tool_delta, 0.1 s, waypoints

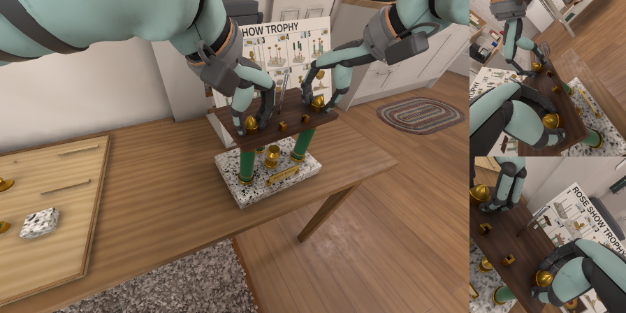R 160 177 301, 2 100 0, -58 1 81, 24, tips 12 20 104, 20 57 105, 5 56 105. L 27 179 235, -1 100 0, -79 -1 -61, 24, tips 14 -21 104, 21 -57 105, 5 -57 105. Base. Head 0 21. Camera 368, 0 74 67, 100 0 0

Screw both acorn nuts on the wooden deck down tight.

R499501501499501453500t500501500i500500500m500500500 L500500499500501462501t500500500i500501500m500499500 B500499500 E503502
